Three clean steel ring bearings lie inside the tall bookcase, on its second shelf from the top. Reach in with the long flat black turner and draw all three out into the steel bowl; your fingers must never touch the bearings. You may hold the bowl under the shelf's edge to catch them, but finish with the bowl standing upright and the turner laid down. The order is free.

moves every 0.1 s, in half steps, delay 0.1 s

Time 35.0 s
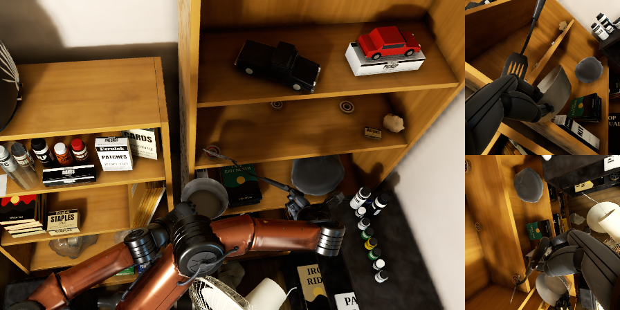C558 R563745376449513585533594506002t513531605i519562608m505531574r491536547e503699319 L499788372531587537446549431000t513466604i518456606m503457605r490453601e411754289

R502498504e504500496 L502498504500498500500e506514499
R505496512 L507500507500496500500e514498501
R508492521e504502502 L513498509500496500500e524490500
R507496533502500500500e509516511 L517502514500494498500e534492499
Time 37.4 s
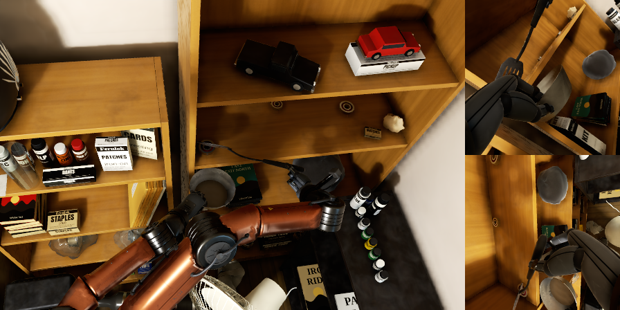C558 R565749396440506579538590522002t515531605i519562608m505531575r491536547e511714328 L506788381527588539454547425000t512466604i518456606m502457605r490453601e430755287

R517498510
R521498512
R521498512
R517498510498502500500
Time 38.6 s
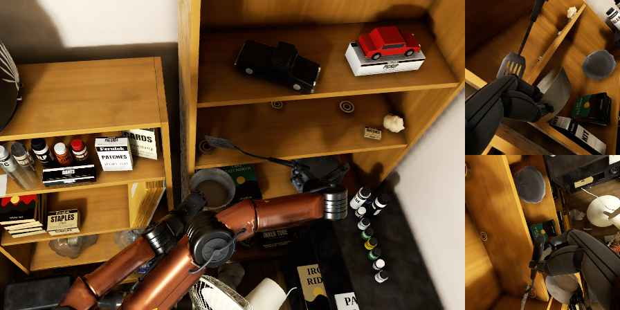C558 R567745395456517588523597493002t514532605i519563608m505531575r491536547e508712329 L506789381527588539454547425000t512466604i518456606m502457605r490453601e430755287

R474488484485522515500
R472496497491520511500
R471502509496514504500
R474510519504506498500
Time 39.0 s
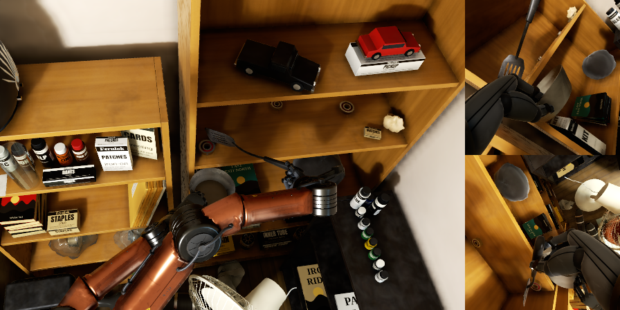C558 R561744394468520592513598483002t513532605i520562609m505531575r491536547e500704329 L506789381527588539454547425000t512466604i518456606m502457605r490453601e430755287

R480516522509498489500
R488518523513492485500
R496514518514488483500
R501512512511490487500
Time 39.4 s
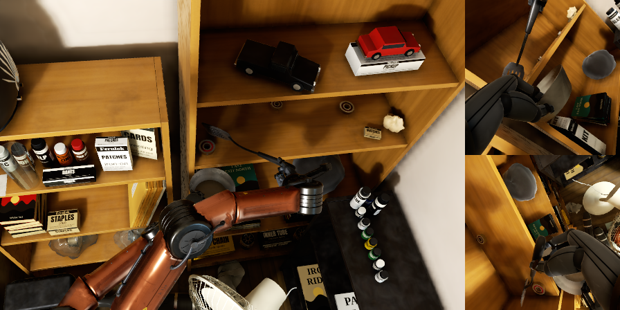C558 R559748399465516592524597492002t513532605i519562609m505531575r491536547e497703329 L506789381527588539454547425000t512466604i518456606m502457605r490453601e430755287

R501508506507492491500
R500502502
hold
hold
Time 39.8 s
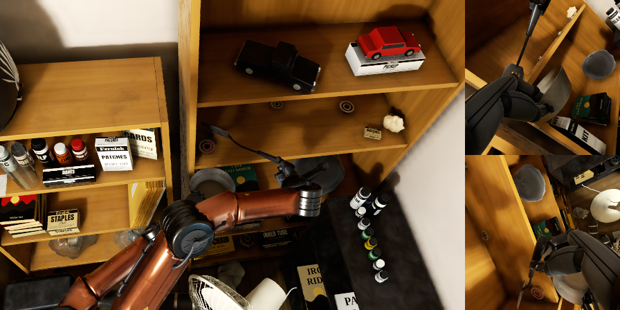C558 R559749400463514592528596496002t513532605i519562608m505531575r491536547e497704330 L506789381527588539454547425000t512466604i518456606m502457605r490453601e430755287

R500498500502498498500
R502498502504494496500
R502496502507490491500 Lm502509495r500503499
R502496504509486489500
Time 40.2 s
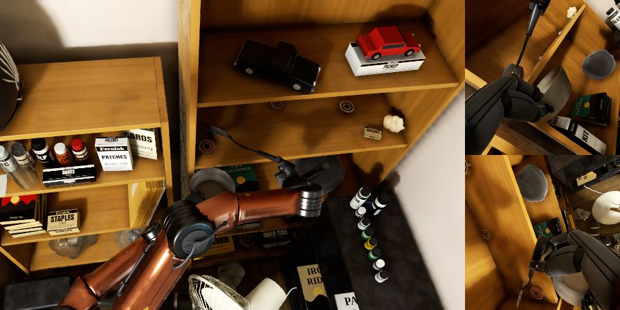C558 R559748400459513590531595501002t513532605i519562608m505531575r491536547e498704330 L506789381527588539454547425000t512466604i518456606m501457605r490453601e430755287

R503494506511480485500
R503492506512476483500
R503492508512476481500
R503494508512476481500
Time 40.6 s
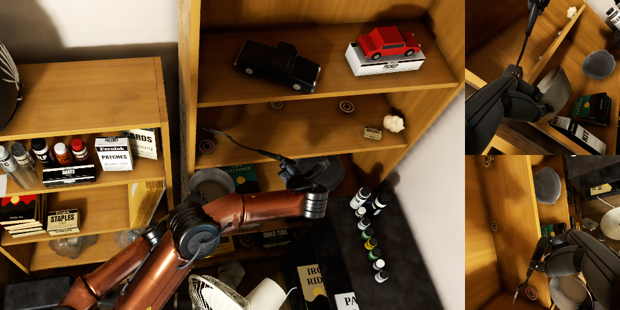C558 R559747402446511584541590514002t513532605i519562608m505531575r491536547e502708331 L506789381527588539454547425000t512466604i518456606m501457605r490453601e430755287

R502492504510476483500
R500492502508476483500
R498488498502478484500
R495488494498478482500
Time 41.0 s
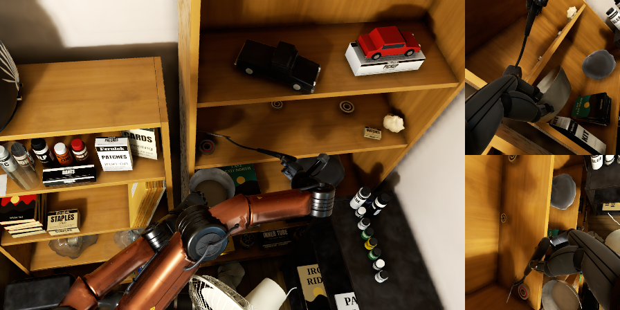C558 R559746402434515573549583527002t513532605i519562608m505531575r491536547e506712331 L506789381527588539454547425000t512466604i518456606m501457605r490453601e430755287

R493486493494478482500
R493488493493478485500
R493488493493478485500
R493488493492478483500 Lt502470482i498522488r500503499
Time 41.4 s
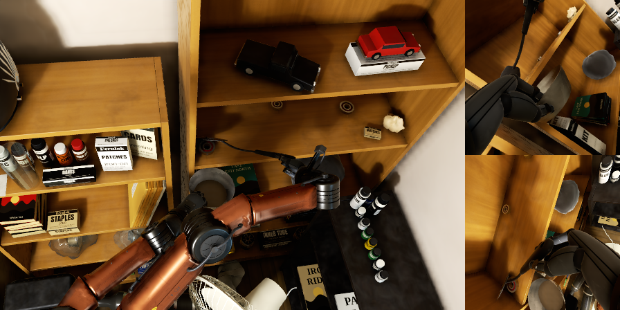C558 R557743400425527560554578532002t514532605i519562608m505531575r491536547e509715330 L506789381527588539454547425000t512466604i518456606m501457605r490453601e430755287

R493488495493480485500
R493488495495482486500
R493492495497486490500
R496496496497492494500
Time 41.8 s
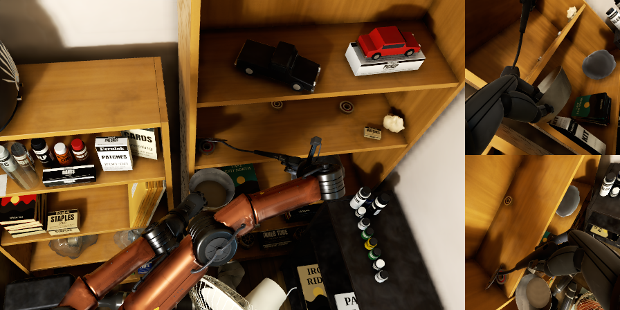C558 R556742399421537549557574536002t514532605i520562609m505531575r491536547e511717330 L506789381527588539454547425000t512466604i517457606m501458605r490454601e430755287

R498496498498496498500m500500504
Rm500500505
hold
Rm500501505
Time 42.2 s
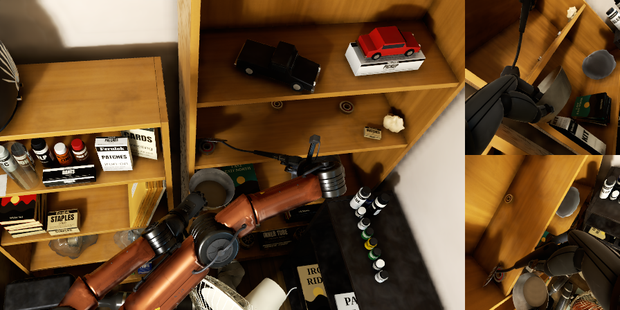C558 R556741399421538548557573537002t514532605i520562609m505530578r491536547e512718330 L506789381527588539454547425000t512466604i517457606m501458605r490454601e430755287

Rm500501506 Lm503509495r501504498
Rm500502506
R496500498
hold
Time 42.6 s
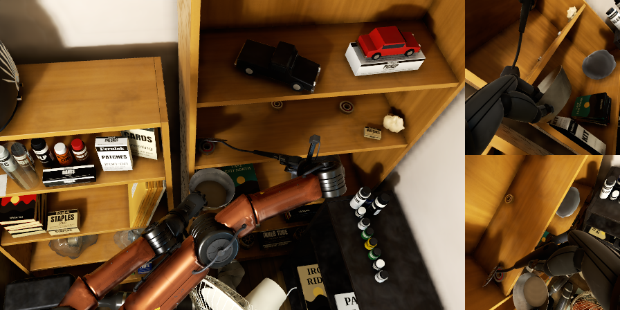C558 R556741399421538548557573537002t515532605i520562609m505530581r491536547e512717330 L506789381527588539454547425000t512466604i517457606m504457605r490454601e430755287

Lt503469483r500503499
hold
hold
R498500498
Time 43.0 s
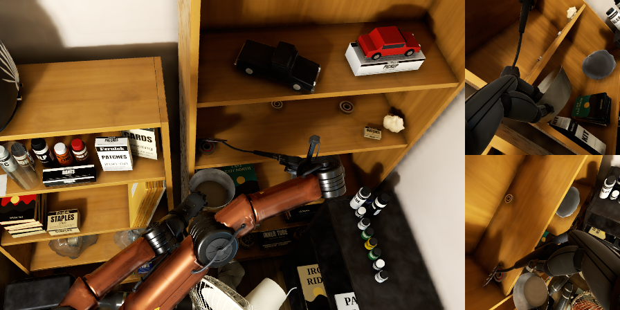C558 R556741399421538548557573537002t515532605i520563609m505531581r491536547e511717330 L506789381527588539454547425000t512467604i517457606m505457605r490454601e430755287

hold
Re497506508
hold
R498496500500496498500
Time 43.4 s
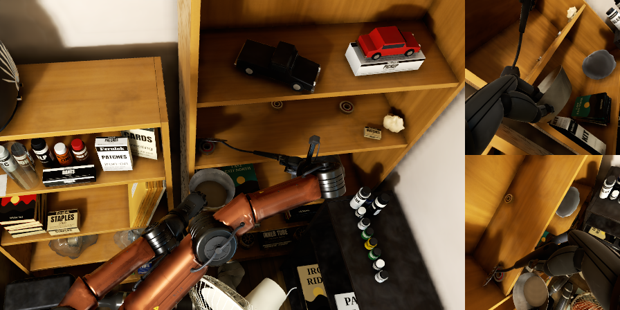C558 R556742399421538548557573536002t515532605i520563609m505531581r491536547e511718331 L506788381527588539454547425000t512467604i517457606m505458605r490454601e430755287

R500494498500496496500
R503494492499494494500
R505494487501494494500
R509494485502494496500
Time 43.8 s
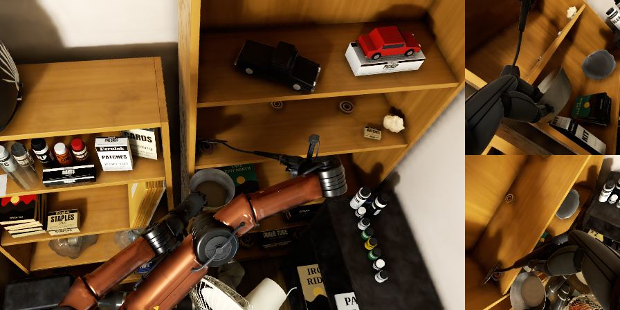C558 R557741397421541545559571539002t515532605i520563609m505531582r491536547e512718330 L506789381527588539454547425000t512467604i517457606m505458605r490454601e430755287

R508494481500494498500
R508498479500494500500
R508498479500496500500
R506498479500496500500
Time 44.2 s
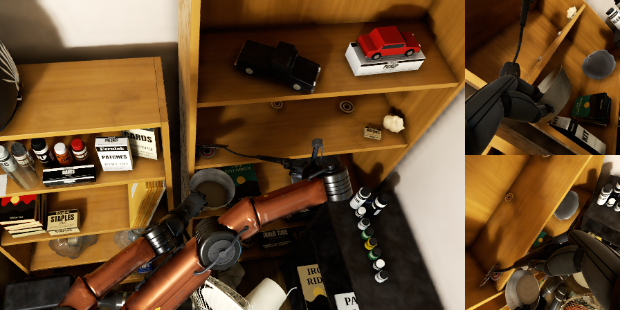C558 R559740393420541543558570541002t515532605i520563609m505531582r491536547e514719328 L506789381527588539454547425000t512467604i517457606m505458605r490454601e430755287

R506498477500496500500
R506500479500496500500
R506500481500496500500
R506500481498496500500
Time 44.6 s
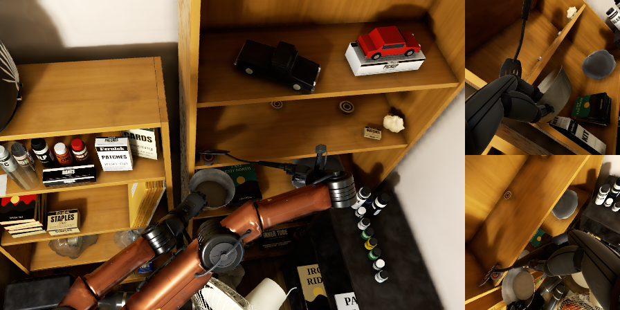C558 R560740389418541541557570543002t515532605i520563609m505531582r491536547e515719327 L506789381527588539454547425000t512467604i517457606m505458605r490454601e430755287

R506498481498496498500
R504498484500496500500e504508498
R504498484e502510500
R505500485500498500500e500506500
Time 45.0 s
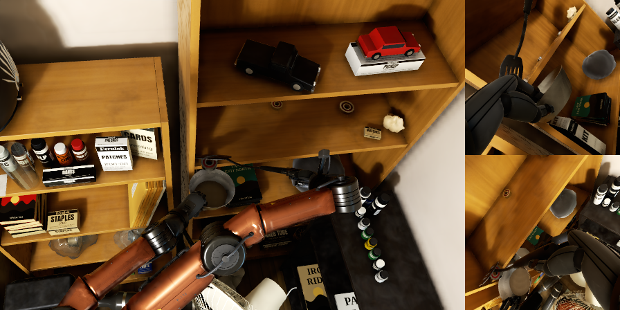C558 R561740386418541539556570544002t515532605i520563609m505531582r491536547e517720326 L506789381527588539454547425000t512467604i517457606m505458605r490454601e430755287

R503500486e498500502
R501498488e498498500
R499498492
hold
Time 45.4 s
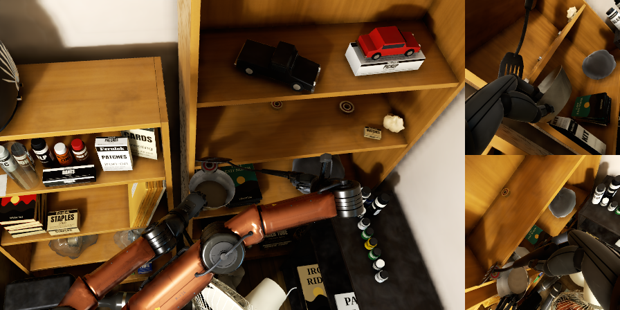C558 R562740384418541539556570544002t515532605i520563609m505531582r491536547e516720326 L506789381527588539454547425000t512467604i517457606m505458605r490454601e430755287

R500500498 Lt504469482i498521489r501504498
hold
Rm500500504
R500498498
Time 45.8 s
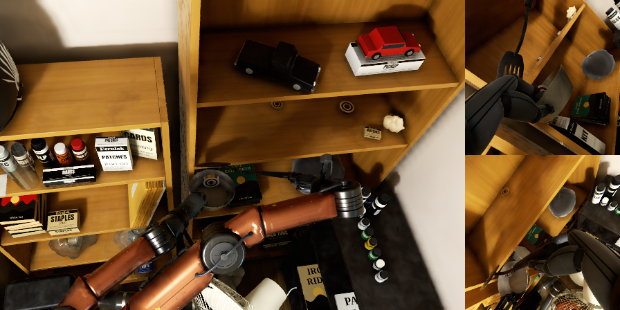C558 R562740383417541539556570544003t515531605i520562608m505531583r491536547e517720326 L506789381527588539454547425000t513467604i518457606m505458605r491454601e430755287

R499498494498504500500m499499503
R499500490496508502500m499500504 Lr500502499
R496504480493516507500m499501505
R493506473491524509500m500503505
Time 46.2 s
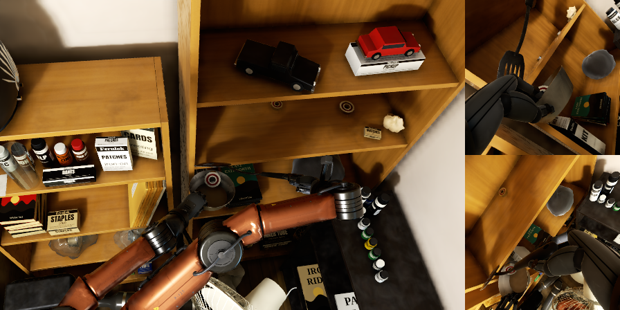C558 R562741381419540543556573538002t515531605i520562608m504530587r491536547e513717328 L506789381527588539454547425000t513467604i518457606m505458605r491454601e430755287

R491506465489530511500
R488508461487532515500
R486510463488534517500
R489508467488534517500
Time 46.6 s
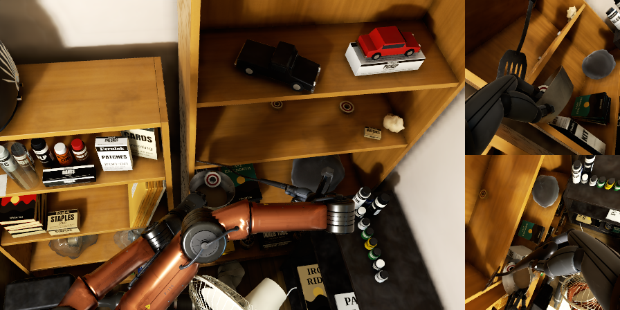C558 R560743374427535558554582519003t514532605i520563608m504531588r491536547e504709330 L506789381527588539454547425000t513467604i518457606m505458605r491454601e430755287

R493506471488534519500 L500498500504502500500
R497504472488532521500 L500498500506504497500
R500504476488532525500 L500498500506504497500
R500504480489534527500 L500498500506504497500
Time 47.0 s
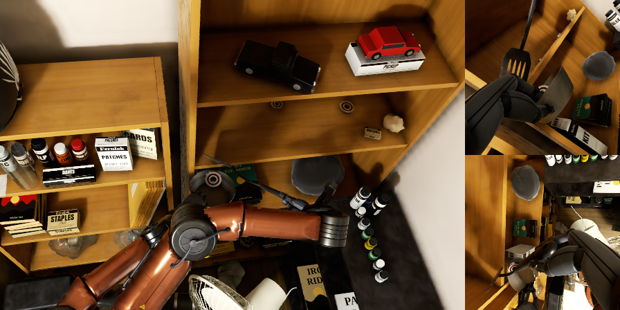C558 R559744369438530572542591499003t514532605i519563609m504532589r491536547e500705329 L506789381528587541453549427000t513467604i518457606m505458605r491454601e429755287

R500504482491534527500m500500499 L498500500506504497500
R498502482493532527500m501499499 L498500500506504499500
R497502486495530527500m501499498 L498498500508506499500i498520490
R499504490494530527500m501499499 L500498500508506497500
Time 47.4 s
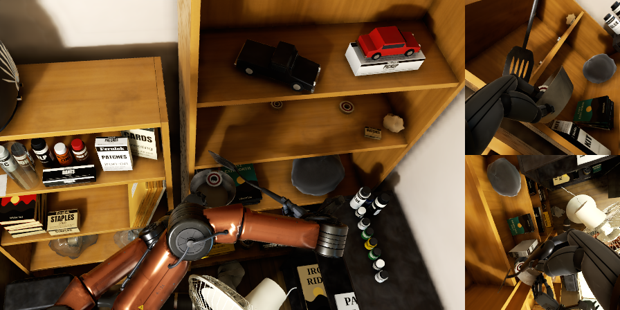C558 R559745366452523585520597485003t514532605i519563609m505532588r491536547e499703328 L506789381530585543451553431000t513467604i518457606m505458605r491453601e427756288

R510504497496530522500 L498498500506504497500
R522504502500528518500m499500500 L498498500506504497500
R537504511501526514500 L500498500506504497500e496496502
R550504515501526512500 L500500500506504497500
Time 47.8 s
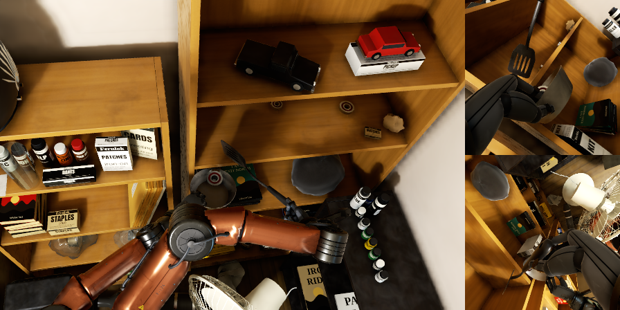C558 R564746367468519593502598481003t514532605i519563609m504532588r491536547e501705329 L506789381533583545450556434000t513467604i517457606m505458605r491454601e426757288

R554506521501526510500
R554506523501524510500 L498498500504502500500
R553504525503524510500 L500496500
R553504527505526508500
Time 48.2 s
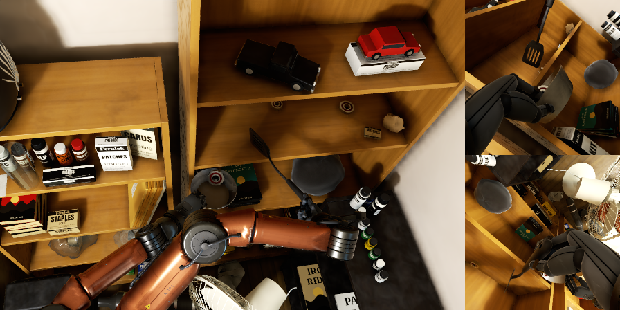C558 R577747372485517597491598482003t513532605i520563609m504532588r491536547e508712329 L506789381534582546449558436000t513467604i517457606m505458605r491454601e425757288

R551506531505526506500
R549506533504524504500
R545506534504524500500
R543506534503524494500
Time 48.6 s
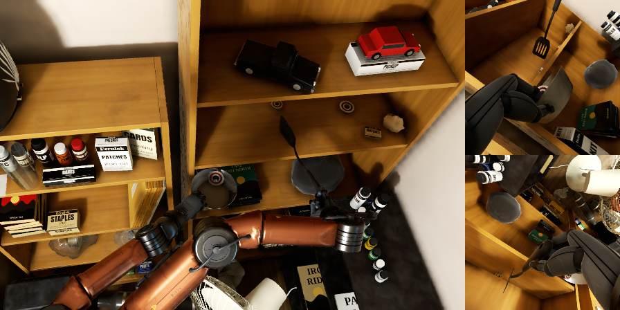C558 R589749380503514599486598486003t513532605i520563609m504532588r491536547e513718329 L506789381534582546449558436000t513467604i517457606m505458605r491454601e425757288

R537506535503522490500
R536508537501522488500
R538508539501522486500
R538510541501520486500
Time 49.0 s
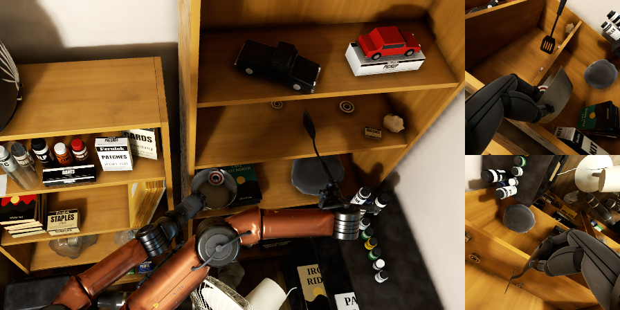C558 R598751388520513597493599488003t513532605i520563609m504532588r491536547e514723331 L506789381534582546449558436000t513467604i517457606m505458605r491454601e425757288

R536508541501520488500
R531506535501518488500
R523504526501514490500
R514502517501508494500
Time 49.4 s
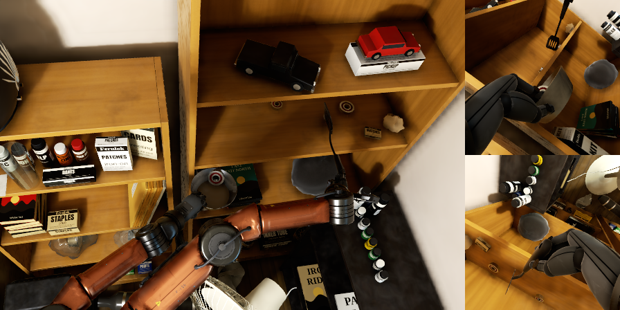C558 R605753396533511594500599489003t513532605i520563609m504532588r491536547e516728332 L506789381534582546449558436000t513467604i517457606m505458605r491454601e425757288

R505500508500504498500 Lm500510494
hold
R498498498502500500500 Lm501508495
R500498498 Lt504469483i498521489m502505497r500503499
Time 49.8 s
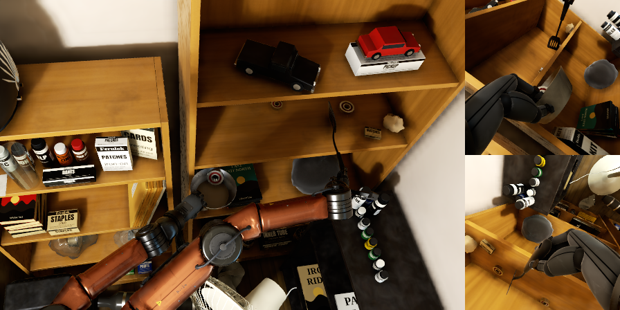C558 R606753397535510593501599489003t513532605i520563609m504532588r491536547e516729333 L506789381534582546449558436000t513467604i517456606m502458605r490454601e425757288

hold
Lm500510494
Li498520490m501508495
hold
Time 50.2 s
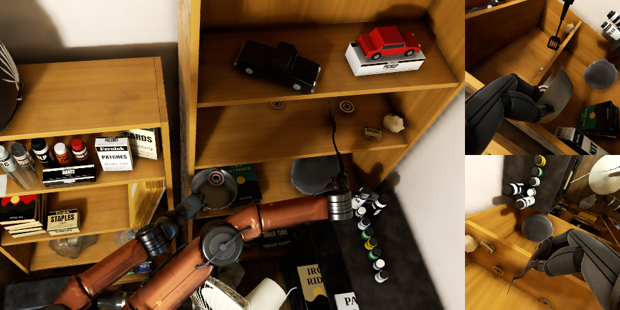C558 R606753397535510593501599489003t513532605i520563609m504532588r491536547e516729332 L506789381534582546449558436000t513467604i518457606m503458605r490454601e425757288

hold
L498496502
hold
hold
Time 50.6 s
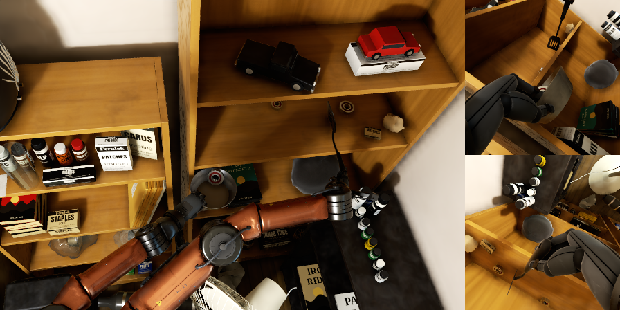C558 R606753397535510593501599489003t513532605i520563609m504532588r491536547e516729332 L506789382534582546449558436000t513467604i517457606m504458605r490454601e425756288

hold
R498496498502502502500
R496492498504504502500
R494488501506510503500
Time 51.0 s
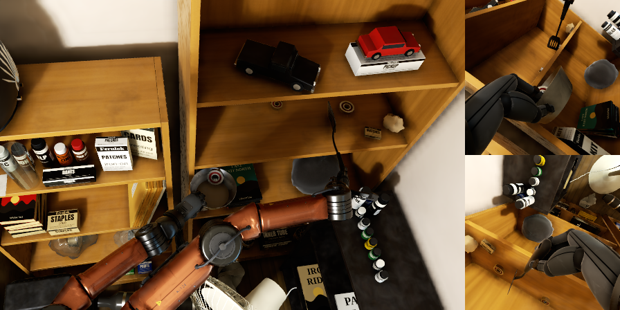C558 R606753397536509593500600490003t513532605i520563609m504532588r491536547e515728333 L506789382534582546449558436000t513467604i517457606m504458605r490454601e425756288

R492488503509514505500
R491490507508518503500
R487492513508522499500
R488500519506526495500
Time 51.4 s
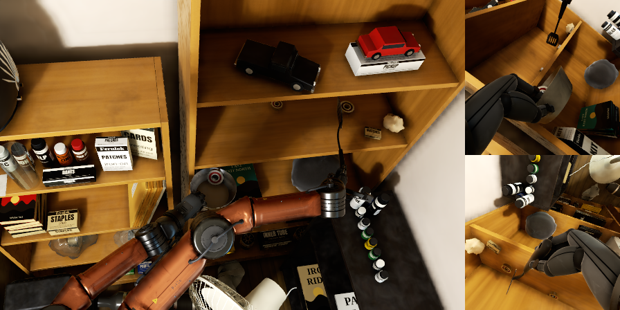C558 R604751398548505588497600496003t513532605i520563609m504532588r491536547e508724337 L506789382534582546449558436000t513467604i517457606m504458605r490454601e425756288

R488504523503528494500
R491508529503530494500
R491508533501530492500
R493506533501528492500
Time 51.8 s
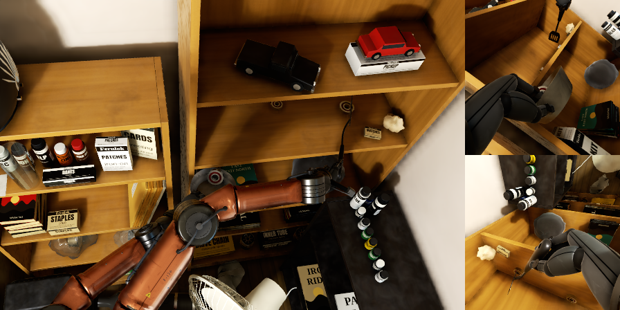C558 R603752404566501575502600498003t513532605i520563609m504532588r491536547e499725344 L506789382534582546449558436000t513467604i517457606m504458605r490454601e425756288

R493506531501524494500
R494504525502518496500
R498502516502512496500
R499500506
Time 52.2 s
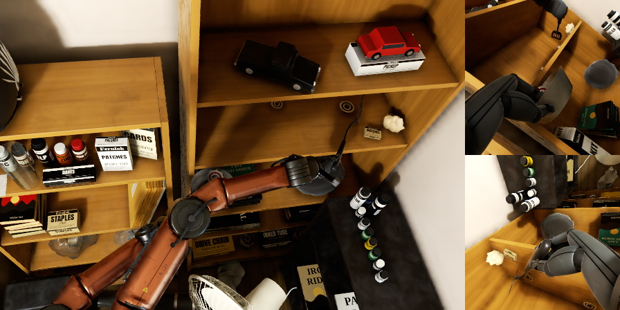C558 R602753409576498565505600498003t513532605i520563609m504532588r491536547e497731348 L506789382534582546449558436000t513467604i517457606m504458605r490454601e425756288

hold
hold
hold
hold
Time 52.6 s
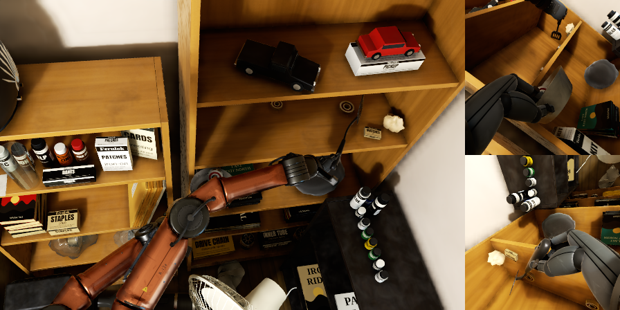C558 R602753410576497565505600498003t513532605i520563609m504532588r491536547e496731348 L506789382534582546449558436000t513467604i517457606m504458605r490454601e425756288

hold
hold
hold
hold
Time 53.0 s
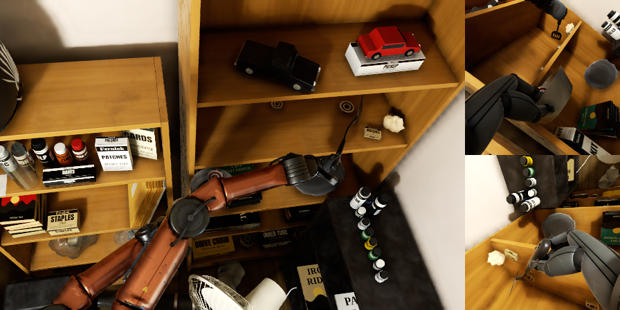C558 R602753409576497565505600498003t513532605i520563609m504532588r491536547e496731348 L506789382534582546449558436000t513467604i517457606m504458605r490454601e425756288

Rm501496493
hold
Rm501496493 Lt502469482m500508495r500504498
Rm500496493
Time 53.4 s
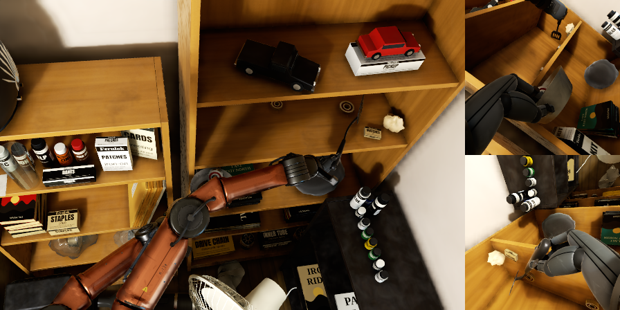C558 R602753410576497565505600498002t514532605i520563609m505531586r491536547e496731348 L506789382534582546449558436000t513467604i517457606m503458605r490454601e425756288

hold
Rm500497493 Lt503469483i498521489m502505497
Lm502504498r501503499
hold
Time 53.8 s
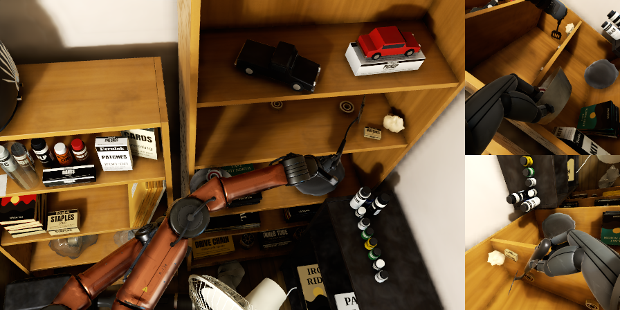C558 R602753410576497565505600498001t514532605i520563609m504529581r491536547e496731348 L506789382534582546449558436000t513467604i518457606m503458605r490454601e425756288

Lt502469483i498520490m501507496
hold
hold
R502498500500498496500
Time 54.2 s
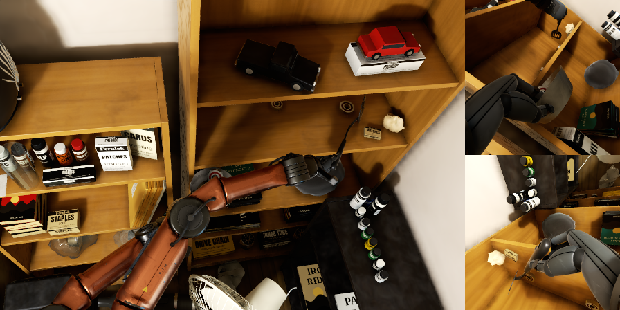C558 R602753410576497565505600498001t514532605i520563609m504529581r491536547e496731348 L506789382534582546449558436000t513467604i517457606m502458605r490454601e425756288

R504502500497498494500 Lm502506497
R504508502493496491500
R505512506491492485500
R507514505488490481500 Lm501508496
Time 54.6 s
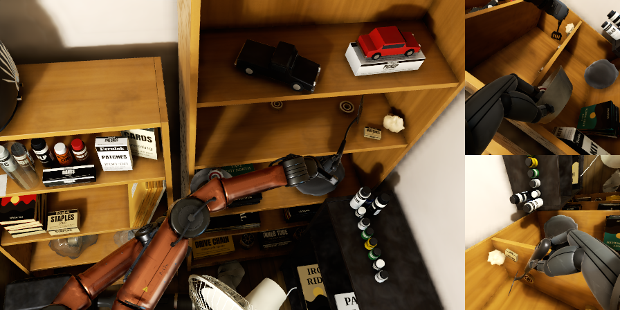C558 R603755410573495568513599493001t514532605i520563609m504529581r491536547e497733348 L506789382534582546449558436000t513467604i517457606m503457605r490454601e425756288

R509514505486490481500
R508512503484486481500
R506508503484482483500
R504500502485480487500
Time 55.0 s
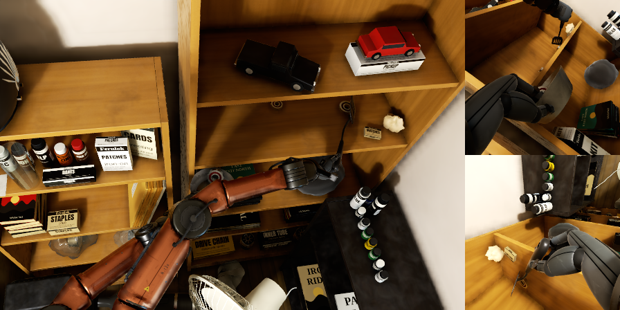C558 R605758412565495576527595484001t514532605i520563609m504529581r491536547e498735348 L506789382534582546449558436000t513467604i517457606m503458605r490454601e425756288

R504496502485478489500
R502494500483476492500
R502494500483476492500
R502494502483478492500
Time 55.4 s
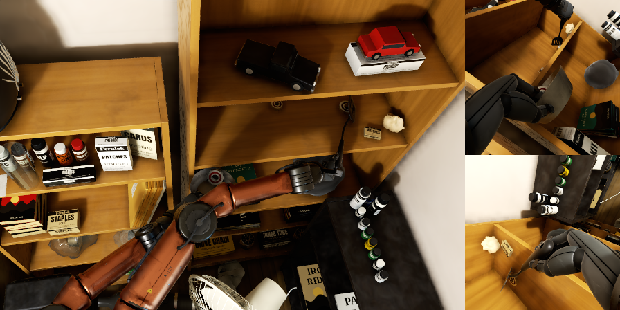C558 R605758413551501586537590477001t514532605i520563609m504529581r491536547e502734346 L506789382534582546449558436000t513467604i517457606m503458605r490454601e425756288

R502496502485480493500
R500498502489486495500
R500498500494490497500
R500496500496494498500
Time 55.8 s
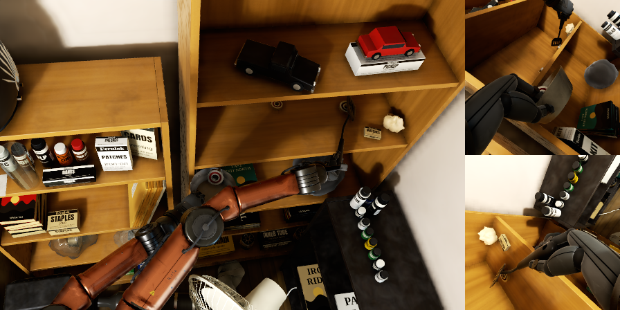C558 R605758413541507591543586474001t514532605i520563609m504529581r491536547e505735344 L506789382534582546449558436000t513467604i517457606m503458605r490454601e425756288

hold
hold
hold
hold
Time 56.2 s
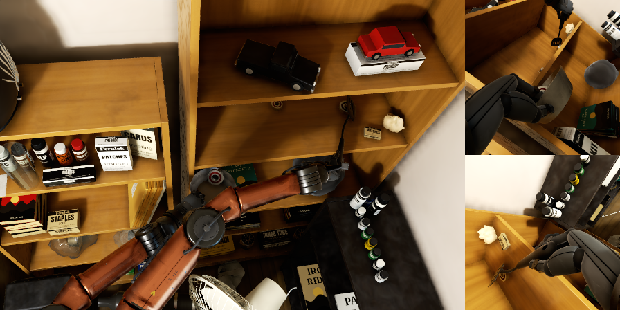C558 R605757413540508591544586474001t514532605i520563609m504529581r491536547e506735344 L506789382534582546449558436000t513467604i517457606m503458605r490454601e425756288

hold
R498498500
hold
hold
